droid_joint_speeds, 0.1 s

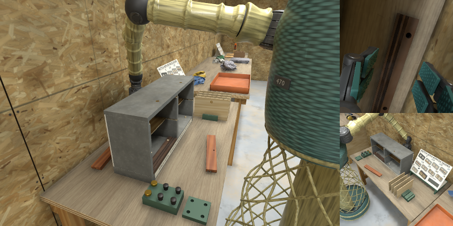R joints 103 15 -46 87 -107 43 29, 620 -738 131, 6 -4 -100, 86 -50 7, 62. Torso joints 797. Base. Camera 571 452 632, -13 -90 -42, -99 15 -1

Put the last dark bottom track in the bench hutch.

[-0.08, 0.03, 0.04, -0.06, 0.03, -0.02, 0.00, 0.45, -0.002, 0.000, 0.000, 0.00]
